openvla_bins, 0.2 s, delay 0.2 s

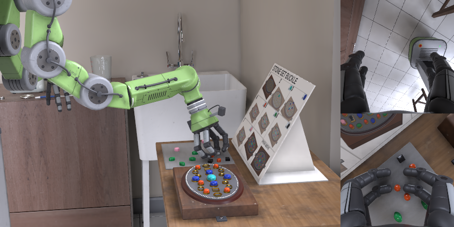R 146 131 1737, 39 92 -2, -55 21 -81, 21, tips 18 -18 131, 18 19 131, -18 19 130, -18 -19 130. L -440 -34 2214, 4 97 23, 48 18 -86, 126, tips 18 74 147, 18 -74 147, -18 -74 147, -18 74 147. Base. Camera 541, -4 -97 -23

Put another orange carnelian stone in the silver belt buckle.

128 128 128 128 128 128 16 128 129 128 128 128 128 128 127 128 128 129 128 128 128 128 128 128 128 255 128 128 128 128 128 128 128 128 128 128 128 128 128 128 128
